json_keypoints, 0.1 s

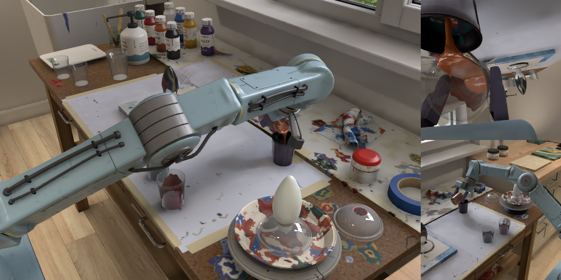R 743 7 105, 1 61 -79, -100 0 -1, 54. Base. Camera 166 -647 604, 45 71 -54, 84 -55 -2
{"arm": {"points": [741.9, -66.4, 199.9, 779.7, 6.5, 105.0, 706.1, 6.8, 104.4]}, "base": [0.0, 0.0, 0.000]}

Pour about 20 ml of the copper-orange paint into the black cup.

{"arm": {"points": [741.9, -66.4, 200.2, 777.6, 6.4, 105.2, 708.1, 6.7, 104.7]}, "base": [0.0, 0.1, 0.000]}
